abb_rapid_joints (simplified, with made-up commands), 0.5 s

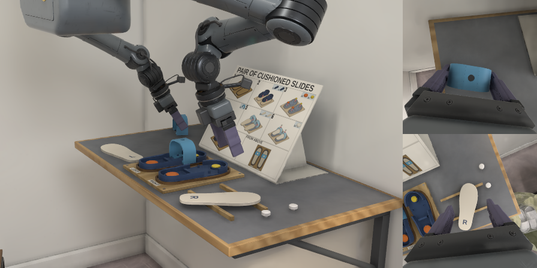R joints 68 52 -108 141 -84 -57 14, 285 -241 961, 36 -8 -93, -21 -98 1, 76. L joints 27 58 -52 74 -32 -8 -118, 539 434 836, 49 -19 -85, -35 -94 0, 89. Torso joints 541. Base. Camera -494 -1354 1361, 51 82 -26, 85 -53 1
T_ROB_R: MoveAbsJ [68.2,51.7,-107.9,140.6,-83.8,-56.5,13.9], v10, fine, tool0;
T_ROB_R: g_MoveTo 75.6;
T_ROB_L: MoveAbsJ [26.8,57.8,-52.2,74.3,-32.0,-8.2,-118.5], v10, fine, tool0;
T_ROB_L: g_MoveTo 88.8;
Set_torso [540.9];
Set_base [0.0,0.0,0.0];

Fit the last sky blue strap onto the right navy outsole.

T_ROB_R: MoveAbsJ [76.2,46.2,-117.5,140.6,-83.6,-55.2,25.0], v80, fine, tool0;
T_ROB_L: MoveAbsJ [26.7,66.6,-48.3,93.9,-38.5,-16.7,-105.5], v200, fine, tool0;
T_ROB_L: g_MoveTo 84.0;
Set_torso [539.7];
Set_base [0.0,0.1,0.0];
